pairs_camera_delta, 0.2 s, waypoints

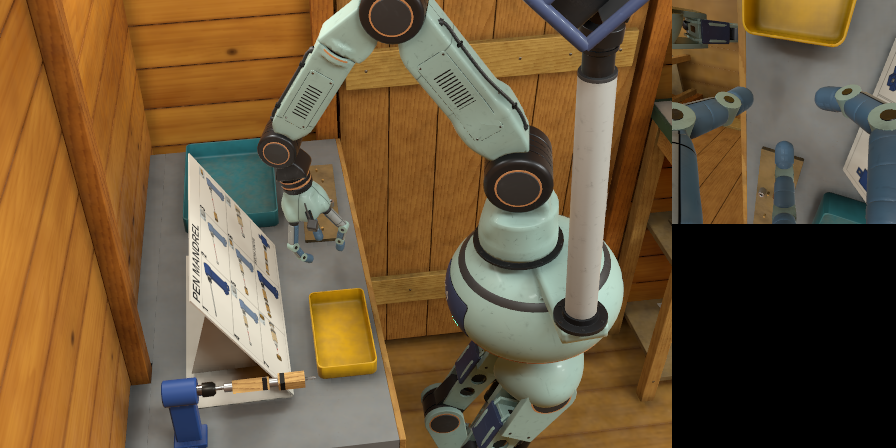R -28 42 1706, 29 76 58, -91 3 41, 56, tips 0 -36 146, 31 18 147, -31 18 146. Base. Camera 1219, -3 -78 -63

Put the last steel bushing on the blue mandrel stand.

position x=+2 y=-29 z=+62 rotation rx=-0.7 ry=-5.7 rz=+0.7 grip=-1 thumb thumb_x=+0 thumb_y=+0 thumb_z=+0 index index_x=+0 index_y=+0 index_z=+0 middle middle_x=+0 middle_y=+0 middle_z=+0 | base forward=+0 left=+0 turn_left=+0.0
